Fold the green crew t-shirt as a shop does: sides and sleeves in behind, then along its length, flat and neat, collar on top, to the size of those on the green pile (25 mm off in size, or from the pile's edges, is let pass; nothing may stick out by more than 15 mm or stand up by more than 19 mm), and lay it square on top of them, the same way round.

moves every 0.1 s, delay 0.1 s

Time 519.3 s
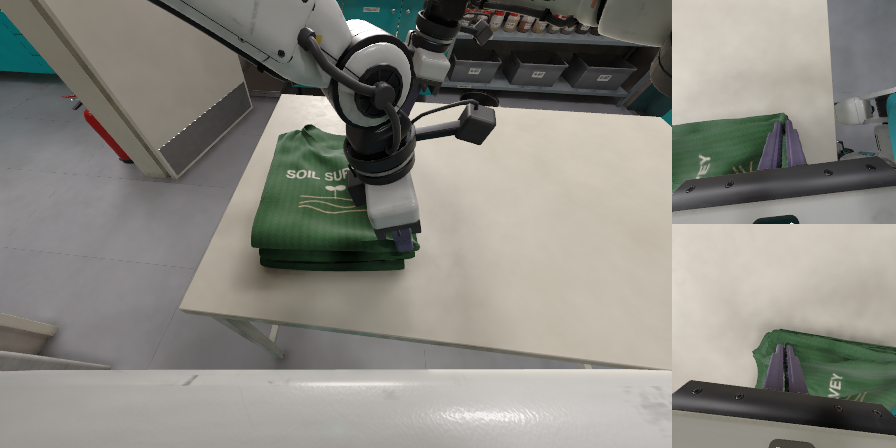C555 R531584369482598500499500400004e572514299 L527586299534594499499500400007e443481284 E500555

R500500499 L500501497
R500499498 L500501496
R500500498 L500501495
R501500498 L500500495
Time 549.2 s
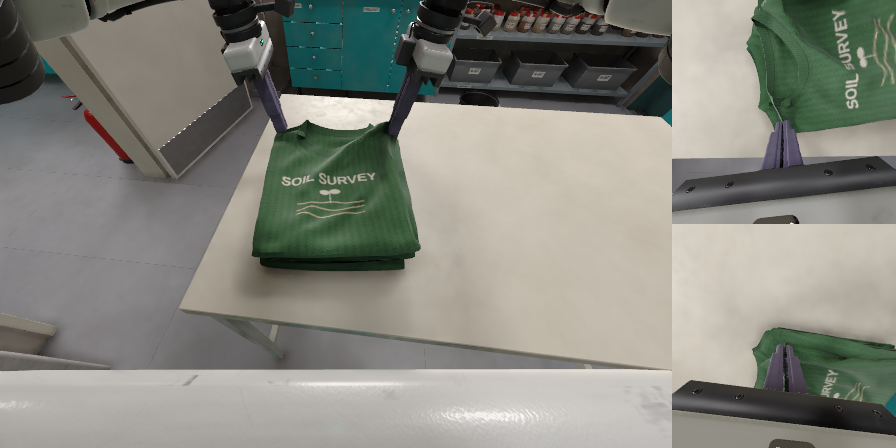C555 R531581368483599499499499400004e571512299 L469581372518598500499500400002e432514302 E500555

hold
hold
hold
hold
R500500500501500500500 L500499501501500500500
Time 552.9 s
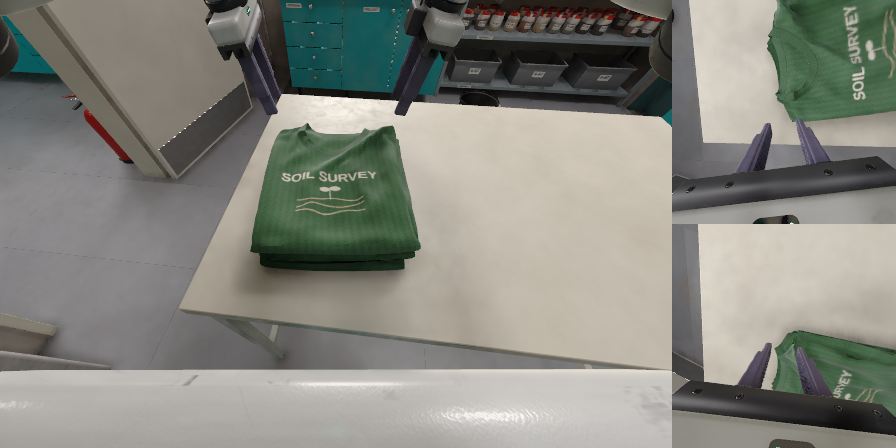C555 R534572378483598512499512401046e568510299 L466572379517598512498513401045e430510300 E500555

hold
R499500497500501500500
R497500492500501499507
R496500487499501498500
R494500483498500498512
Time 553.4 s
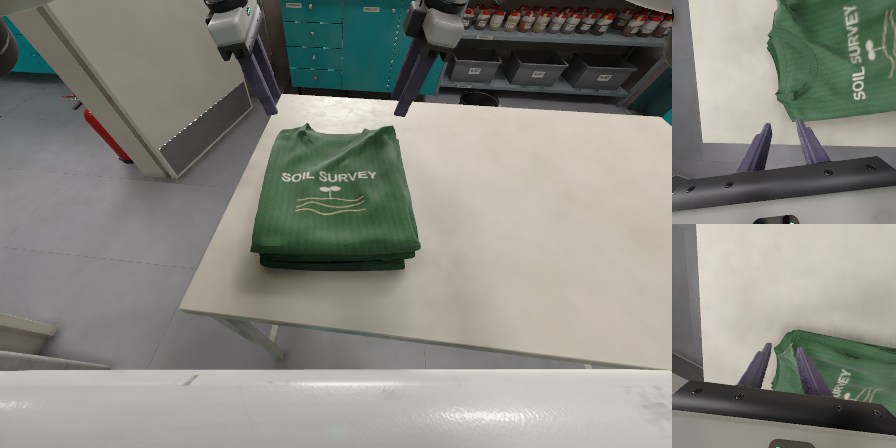C555 R533572377484598512499512401046e570509298 L466572379517598512498513401045e430510300 E500555

R493500481497500498500
R493501479497500497505e503487494
R493501478497500497500
R493501478497501497504
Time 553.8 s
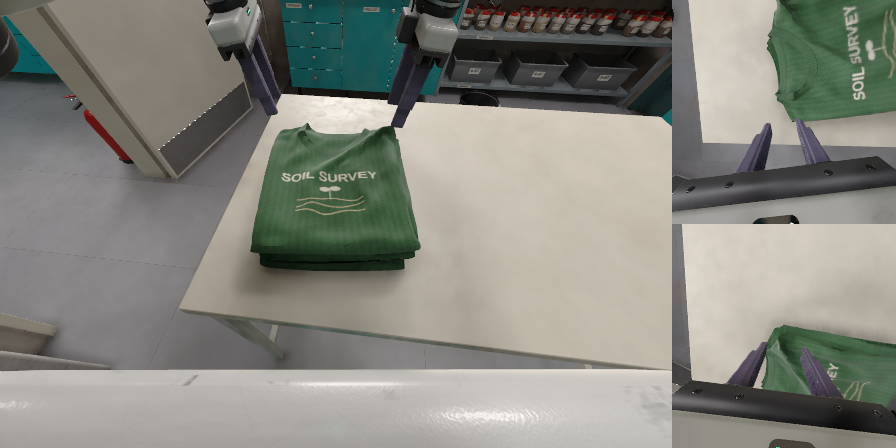C555 R530572369487599509499509400063e573504296 L466572379517598512498513401045e430510300 E500555

R493502478498501497500
R493502478498500497505
R493503477497500497500
R493506477497500497504
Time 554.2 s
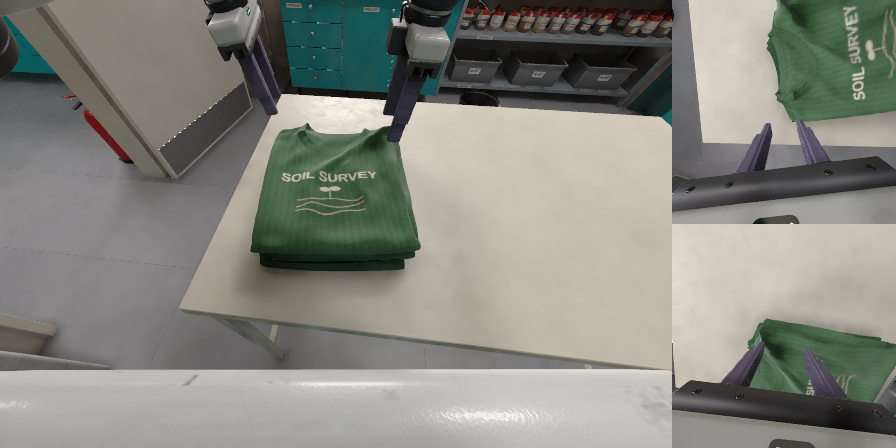C555 R527573358493600506498506400072e574498292 L466572379517598512498513401045e430510300 E500555

R493508477498500497500
R493508476498500497503
R493509477498500498500
R494509479498500498500
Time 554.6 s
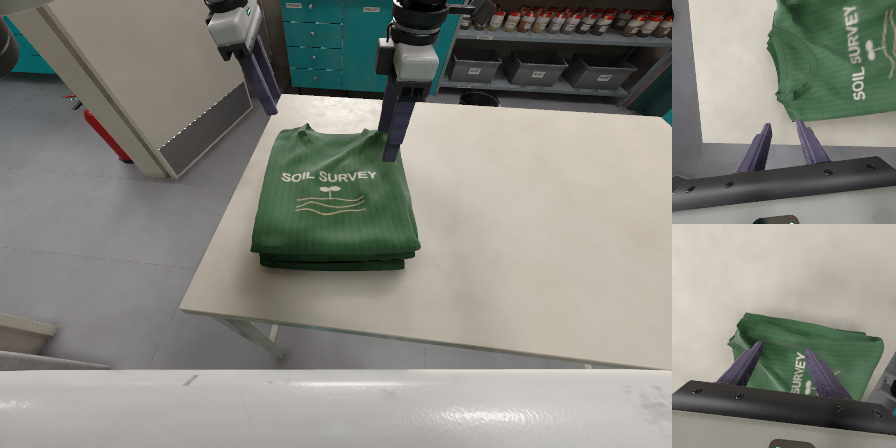C555 R523576347497600503498503400079e575495291 L466572379517598512498513401045e430510300 E500555

R496508484498500498500
R497505489
hold
R500500499
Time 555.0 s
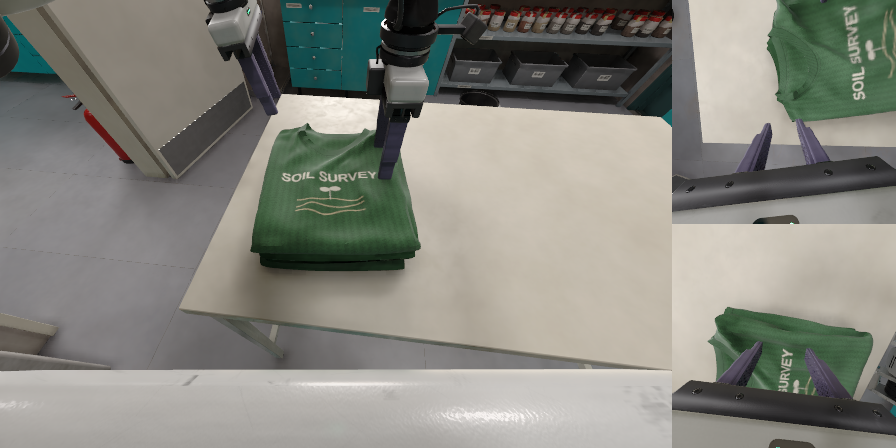C555 R522579341500600501498501400079e575494290 L466572379517598512498513401045e430510300 E500555

hold
hold
R500503499499499499500
R500506499
R500508500499499500500
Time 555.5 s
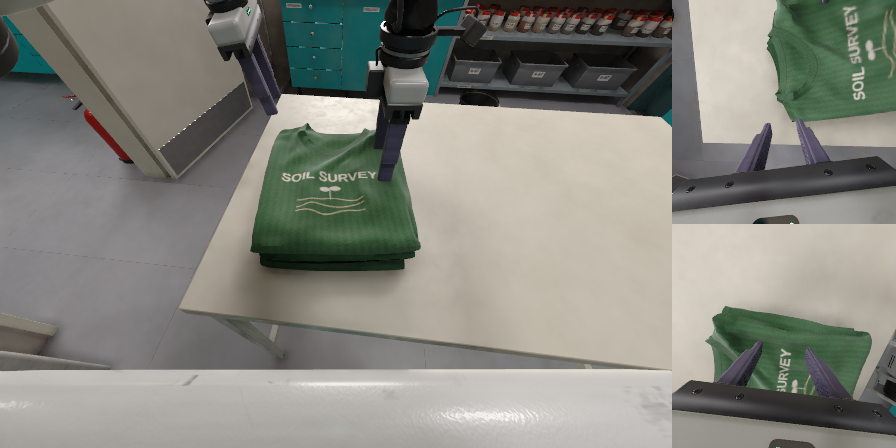C555 R521580341500600500499500400079e574495291 L466572379517598512498513401045e430510300 E500555

R499509500
R499510500
R499510500
R499508500
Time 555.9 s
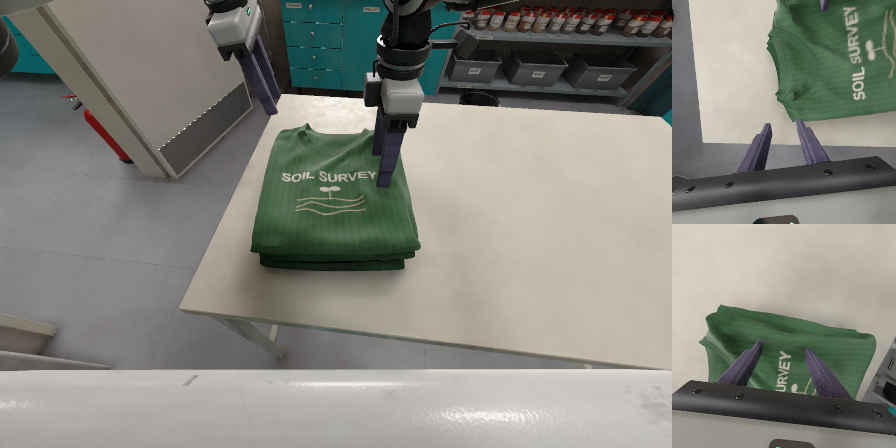C555 R521584341500600499500499400079e574497292 L466572379517598512498513401045e430510300 E500555

R500507500
R500504500
hold
hold
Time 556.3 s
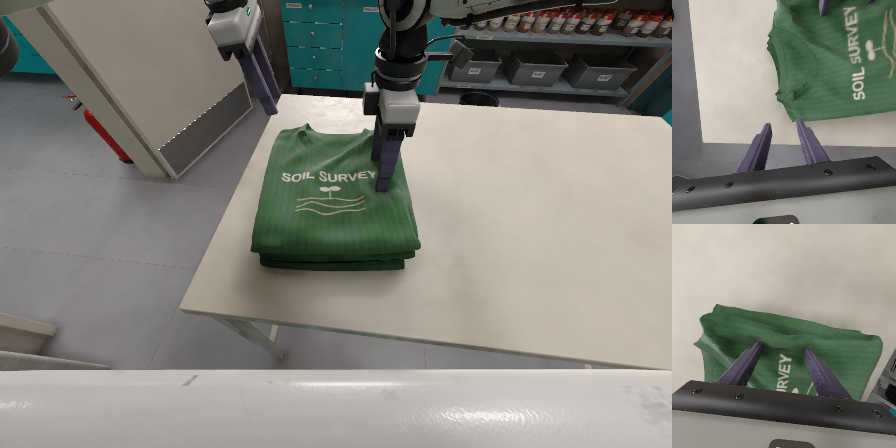C555 R521586341500600499500499400079e574498292 L466572379517598512498513401045e430510300 E500555

R500501500
R500502500501501500500
R500503500
R500503501
R500504500
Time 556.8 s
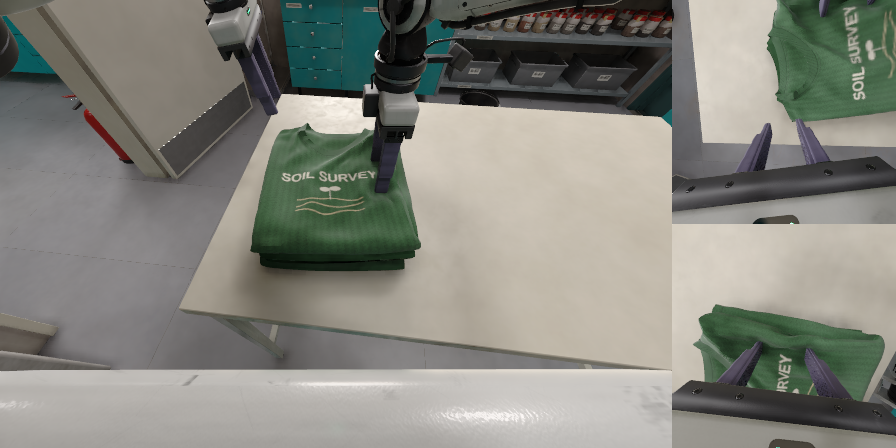C555 R521587341500600500499500400079e574498292 L466572379517598512498513401045e430510300 E500555

R500503500
R500503500
R500503500
R500503500
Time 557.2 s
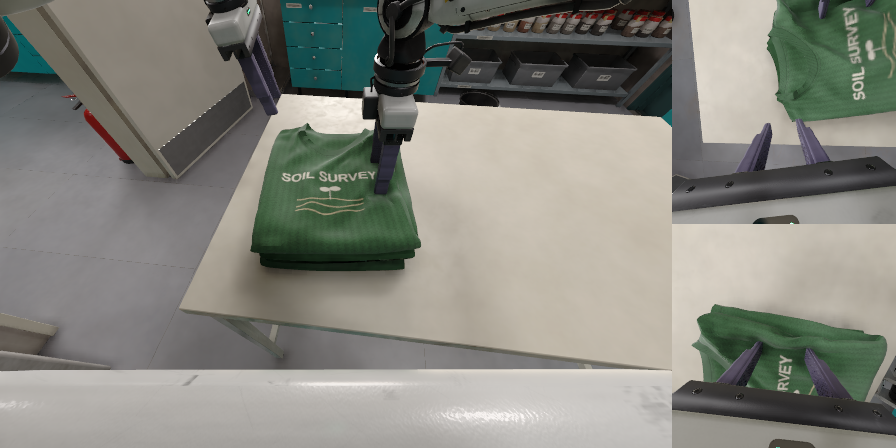C555 R521588341500600500499500400079e574498293 L466572379517598512498513401045e430510300 E500555

R500503500
R501504500
R501505500
L500500500
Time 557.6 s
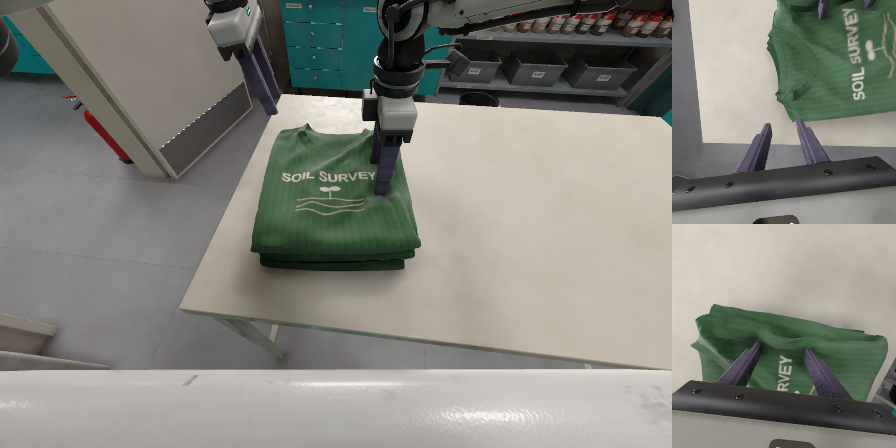C555 R521589341500600500499500400079e574498293 L466572379517598512498513401045e430510300 E500555

R500500500
hold
hold
hold
hold
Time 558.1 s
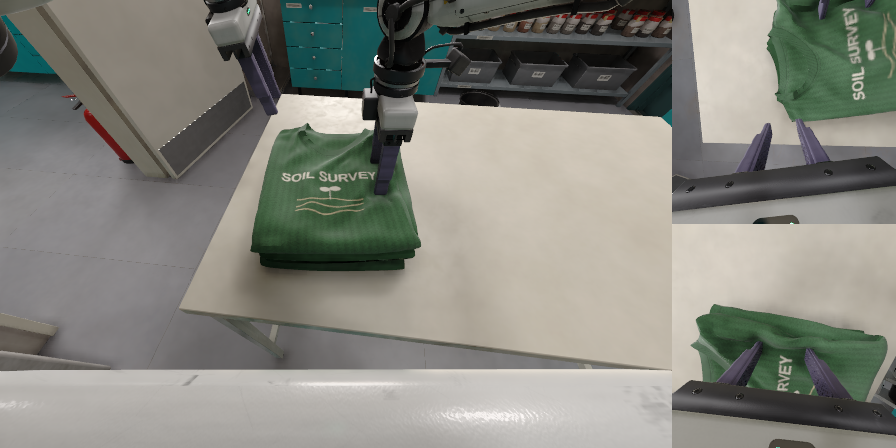C555 R521589341500600500499500400079e574498293 L466572379517598512498513401045e430510300 E500555

hold
R501501500
R502501500
R504502500
R506502500
R507501500
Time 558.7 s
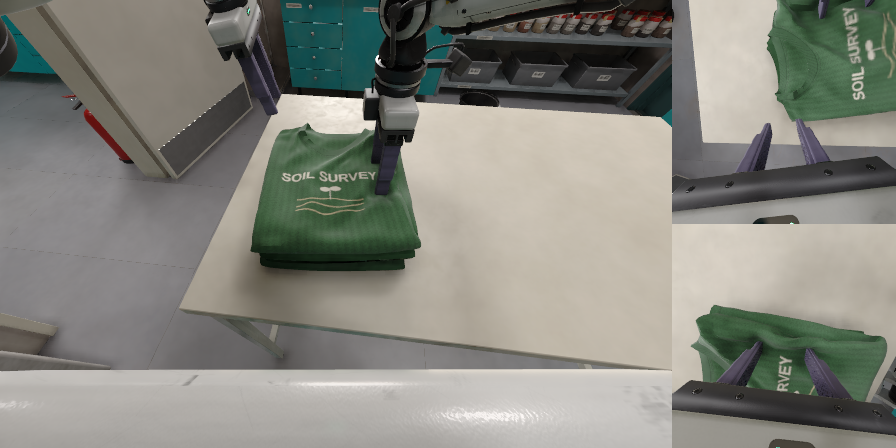C555 R522589341500600500499500400079e575498292 L466572379517598512498513401045e430510300 E500555

R507501500
R507501500
R507501500
R506501500
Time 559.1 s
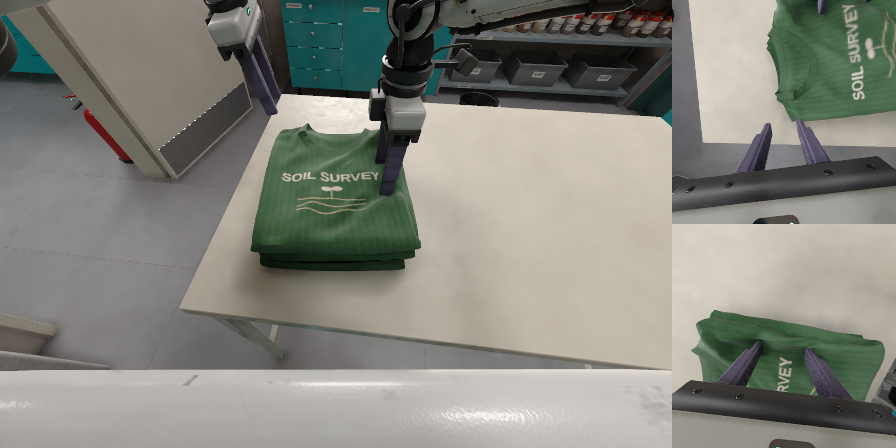C555 R524589341500600500499500400079e577498292 L466572379517598512498513401045e430510300 E500555

R506501500
R505501500
R504501500
R503501500
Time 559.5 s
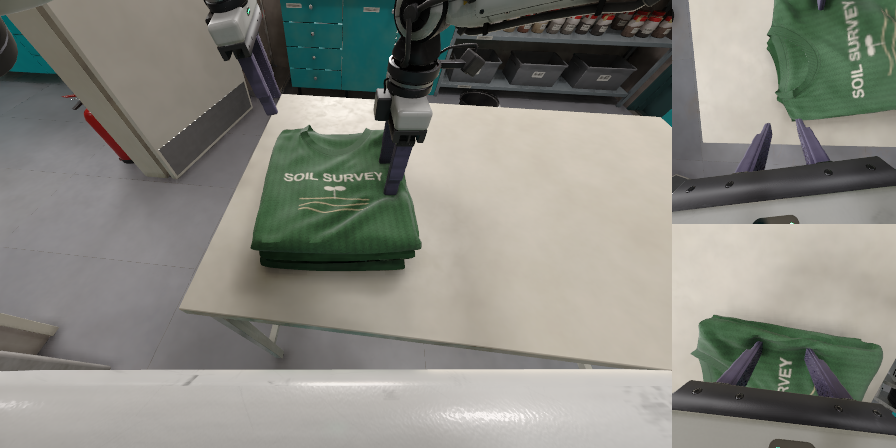C555 R526589341500600500499500400079e578498291 L466572379517598512498513401045e430510300 E500555

hold
hold
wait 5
R502498500
R502495500499500499500
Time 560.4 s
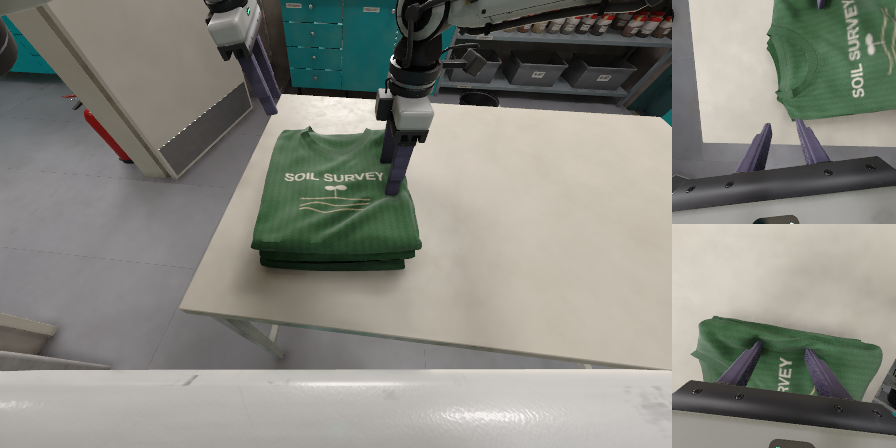C555 R526588341500600500499500400079e579498291 L466572379517598512498513401045e430510300 E500555

R502491501
R500489501
R500488500
R500488500
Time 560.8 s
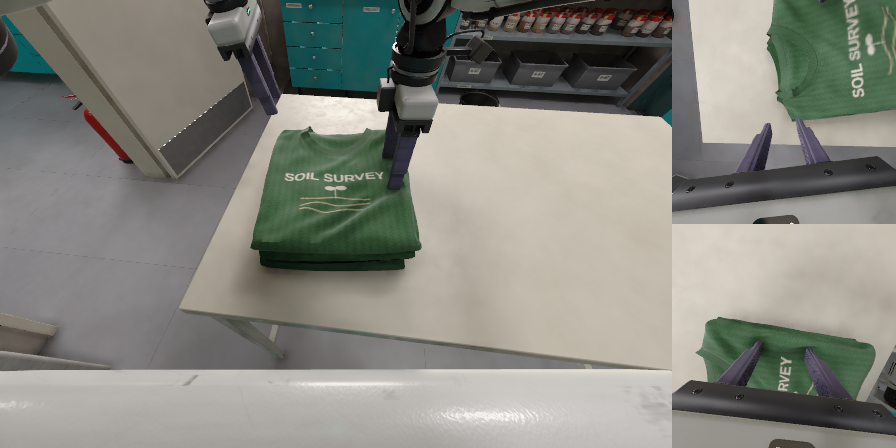C555 R527584341501600499499499400079e578496290 L466572379517598512498513401045e430510300 E500555

R500488500
R500489500
R500490500
R500492501
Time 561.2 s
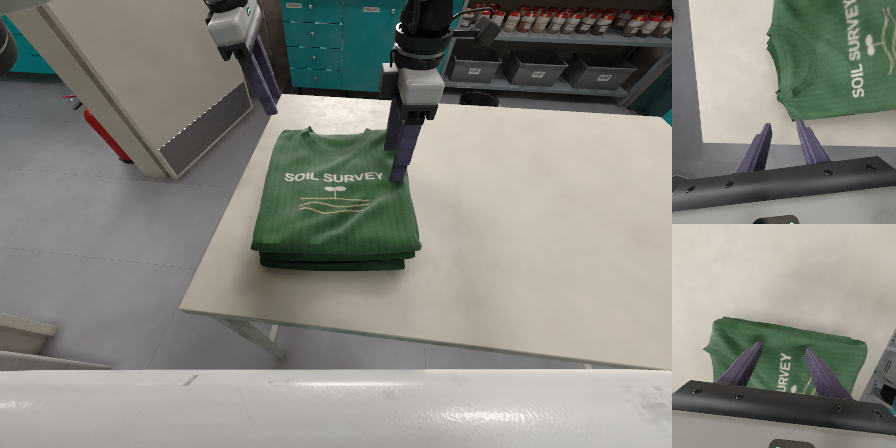C555 R527579341501600499498500400079e578495290 L466572379517598512498513401045e430510300 E500555

hold
hold
hold
hold
R500499499501499502500 L499501498500500498503
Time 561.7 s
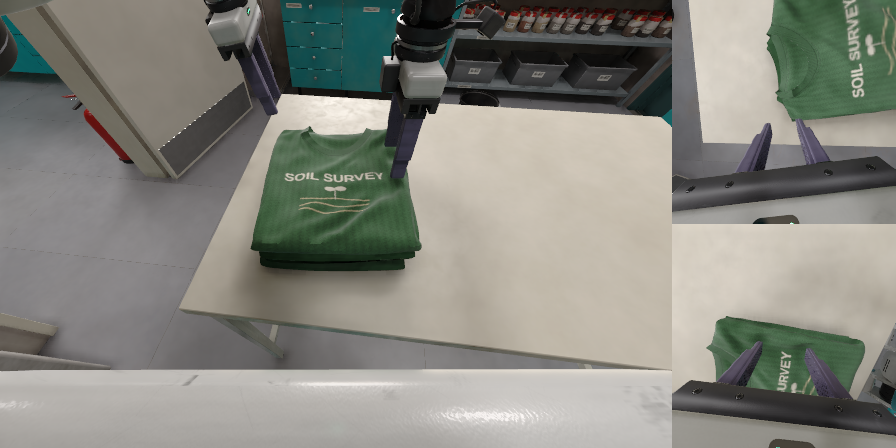C555 R527578341501600499499499400079e578494289 L466572379517598512498513401045e430510300 E500555

R501498498501499505503 L498501495499500496506
R504498498500500508500 L496500492499500494500
R507499499500500511505 L495500489499501492511
R509499498500500513500 L493501485498501490500
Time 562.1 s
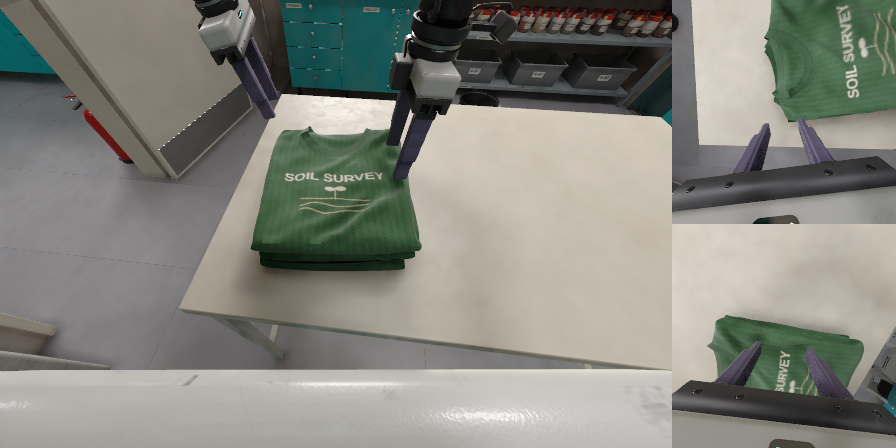C555 R529577340489599501499501400084e587496287 L464572376526596511499511401058e421509298 E500555

R509499498500500515500 L492501483498501488506
R509499498500500516500 L493501482498501488500
R510500498500500516504 L493502482498501488506
R510500498499500516500 L493502482498501487500
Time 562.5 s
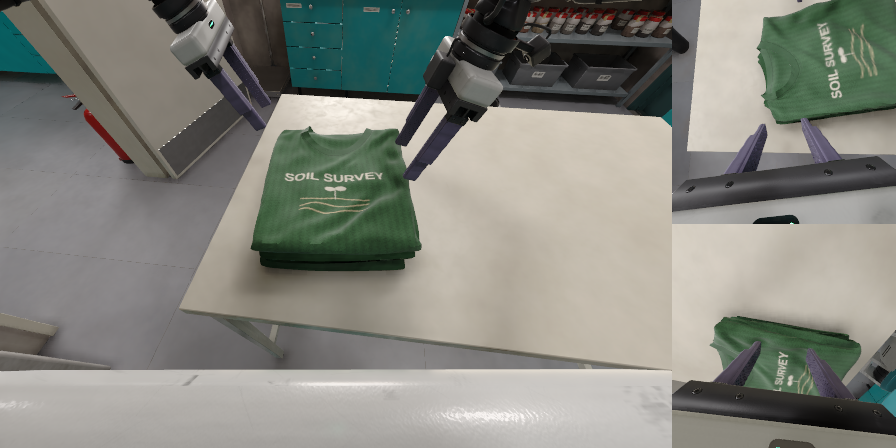C555 R533577339466594501499501400088e603503281 L461573368543590508499509400070e405511293 E500555

R509499498499500516500 L492502481498501487505
R509500497500500515500 L493502481498501487500
R509501497500500515504 L494503481497502486506
R508501498500500516500 L494503481498501486500
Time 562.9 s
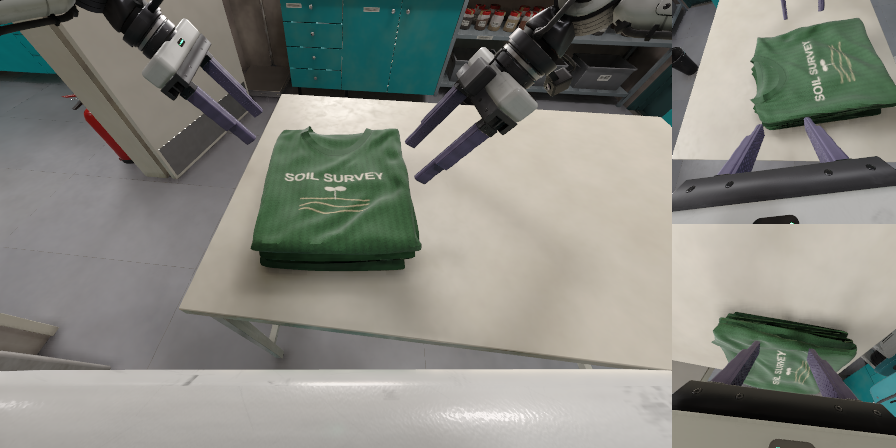C555 R537577338444583501499501400092e615512275 L458573360560580504499506400081e391517287 E500555

R508501499500500516500 L493505481498501486505
R508501498500500516500 L494505480498501486500
R508502498499500516504 L494506480498501486505
R508503498499500515500 L495505480498501486500
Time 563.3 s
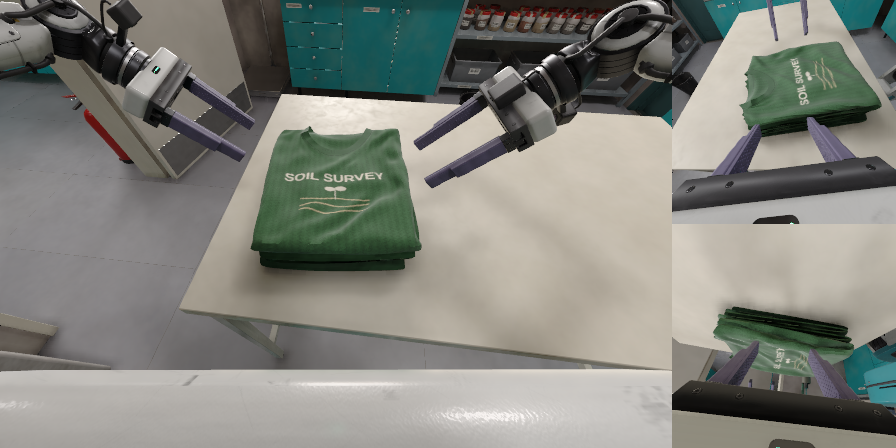C555 R540577337426567501499500400096e622523269 L455576351576565502499503400091e381525279 E500555

R508504498500500515500 L495506480498501486505
R508505498500500516500 L495507480499500485500
R508505498500500516504 L495507480499500485503
R507504498500500514500 L495507482498501487500
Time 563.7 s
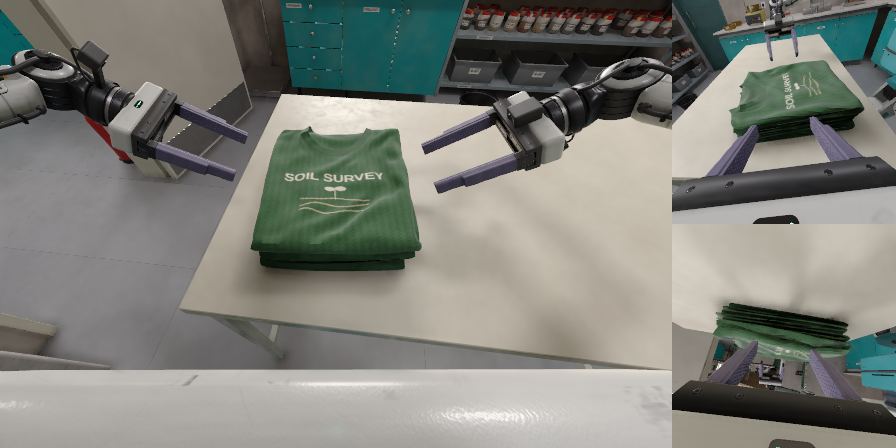C555 R544579336413550501499500400100e624529266 L453578343587549500500502400099e375531273 E500555

R505504499500500511500 L496505485499501489500
R504503499500500508500 L497504489499500492500
R502502499500500506500 L498503493499500495500
R501501499 L499502496500500497500
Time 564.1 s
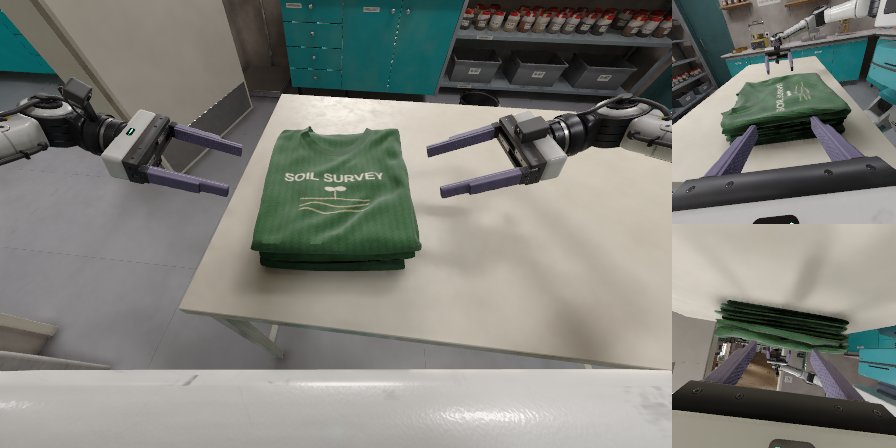C555 R546580336406535501499501400100e625536265 L451581337594535499499500400099e371538267 E500555

hold
hold
hold
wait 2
R499500500500500498497
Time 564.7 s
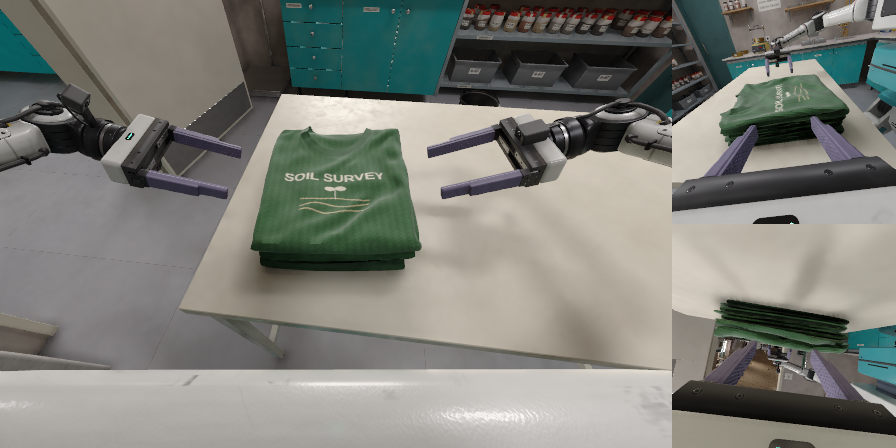C555 R546581336406534501499500400100e625536265 L451581337594534499499500400099e371538267 E500555

R498499499500500495493
R496497497500500492500
R495496496500500490486e501485497
R493496496500500487500e500482499
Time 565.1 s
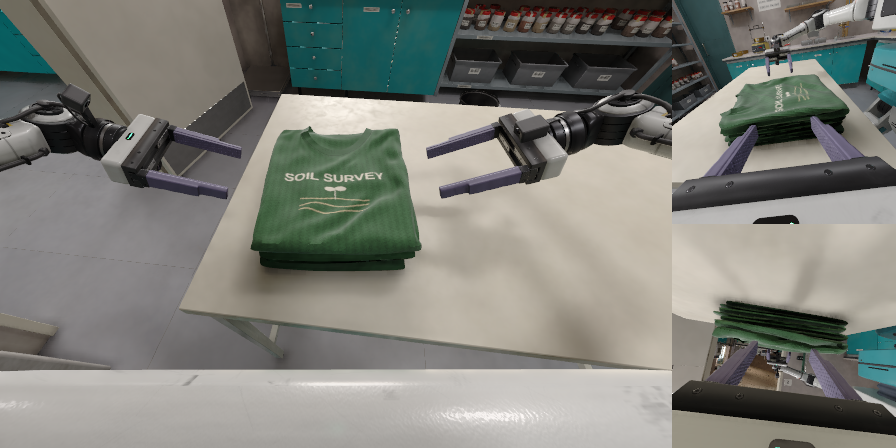C555 R545580335410543501499500400086e626532264 L451581337594534499499500400099e371538267 E500555

R492496495500500484492e498479501
R491496494499500483500e497478501
R492495494500500483493
R492496494500500483500
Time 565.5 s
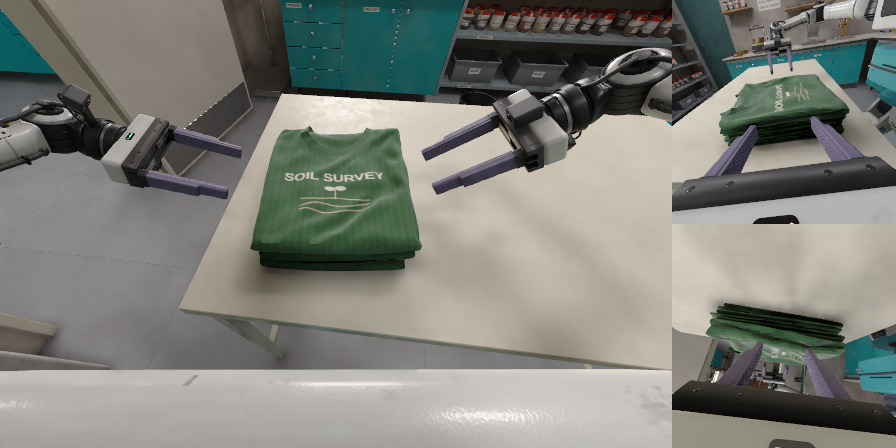C555 R541578332422563501499500400071e624523265 L451581337594534499499500400099e371538267 E500555

R492498494500500484493
R492498494500500484500
R492499493500500484492
R491500492500499484500
